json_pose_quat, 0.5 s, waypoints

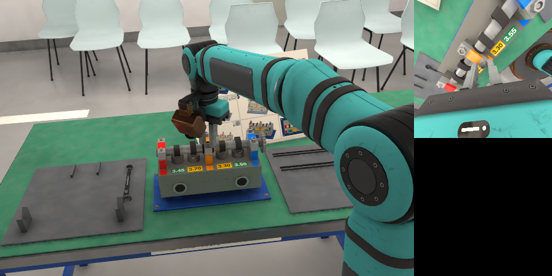R 583 250 959, 0 0 -100, -53 -85 0, 22. Camera -269 224 1500, 85 3 -53, 0 -100 -5
{"arm": {"position": [0.583, 0.250, 0.959], "rotation": [0.000, -0.961, 0.278, -0.001], "gripper": 0.022}}

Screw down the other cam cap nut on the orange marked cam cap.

{"arm": {"rotation": [-0.001, -0.963, 0.269, 0.000], "gripper": 0.000}}
